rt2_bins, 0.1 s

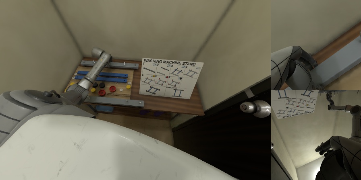R 81 -290 192, 45 -35 82, 52 85 9, 104, tips 9 -10 133, 25 112 135, 7 113 135, -11 113 131. L 675 523 60, 0 0 -100, -96 -29 0, 44, tips 14 -21 134, 25 -80 136, 6 -81 136, -11 -81 131. Base. Camera 116 28 718, 49 20 -85, 38 -93 0

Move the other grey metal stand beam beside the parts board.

0 128 128 128 128 128 128 0 128 128 128 128 128 128 128 128 128 128 128 128 141 119 125 128 128 128 184 128 129 128 128 127 128 128 128 128 128 128 128 128 128 128
